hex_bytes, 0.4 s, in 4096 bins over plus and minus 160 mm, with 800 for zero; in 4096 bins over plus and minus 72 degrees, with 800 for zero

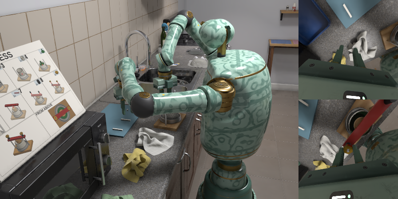R 61 567 1315, 0 100 -3, 88 1 47, 28. L -119 566 1206, -1 100 0, 93 1 38, 30. Base. Camera 726, -1 39 92, 100 4 0

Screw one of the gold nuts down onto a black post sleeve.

8008068008067FB97AC60800800800800800800BA8800800800
